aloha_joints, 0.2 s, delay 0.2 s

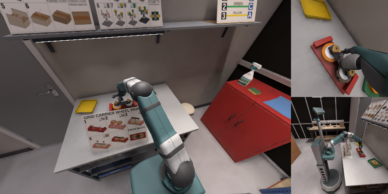R joints -16 50 75 36 0, 676 187 108, -28 -8 -96, 92 25 -29, 0, tips 33 78 95, 29 110 122, 5 40 64. Torso joints 686. Base. Camera 19 150 792, 69 -20 -69, -28 -96 0
[-0.271, 0.867, 1.307, 0.621, 0.004, 0.00, 0.033, 0.078, 0.095, 0.029, 0.110, 0.122, 0.005, 0.040, 0.064, 0.686, 0.000, 0.000, 0.000]

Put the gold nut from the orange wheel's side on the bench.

[-0.276, 0.846, 1.302, 0.633, -0.001, 0.00, 0.033, 0.078, 0.095, 0.029, 0.110, 0.121, 0.006, 0.040, 0.064, 0.686, 0.000, 0.000, 0.000]
